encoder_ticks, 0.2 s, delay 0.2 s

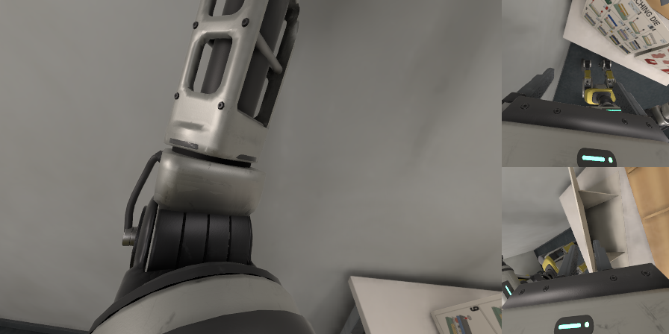R joints 111 18 -117 44 -28 92 -29, 550 -100 299, -23 52 -82, 72 -48 -50, 30. L joints 159 19 -128 70 -30 110 26, 375 148 531, 0 0 -100, -21 -98 0, 110. Torso joints 430. Base. Head 74 29. Camera 66 87 511, 25 84 -48, 96 -28 0
3306,2254,721,2550,1732,3095,1719,30,3862,2270,596,2845,1711,3294,2348,110,430,0,0,2048,2885,2376

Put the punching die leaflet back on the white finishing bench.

done
